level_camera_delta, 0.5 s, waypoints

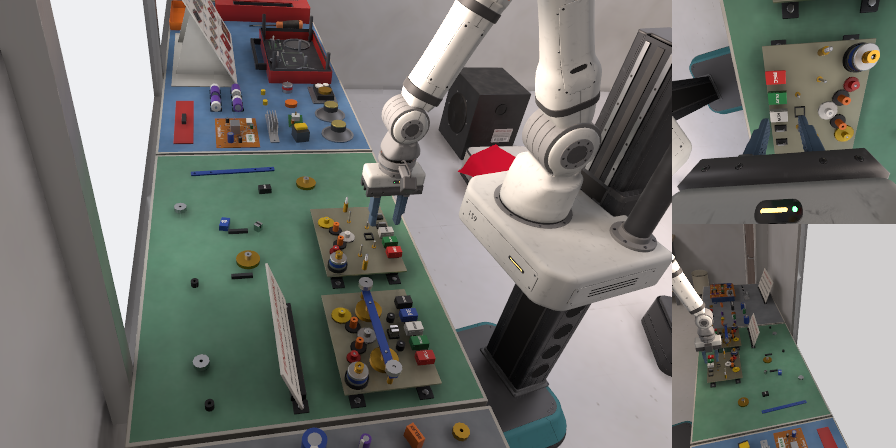R 168 657 837, 0 100 0, -97 0 -22, 40. Base. Camera 730, 7 63 77, 99 -10 0

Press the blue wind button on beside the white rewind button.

R360496509500434499501 B500500500
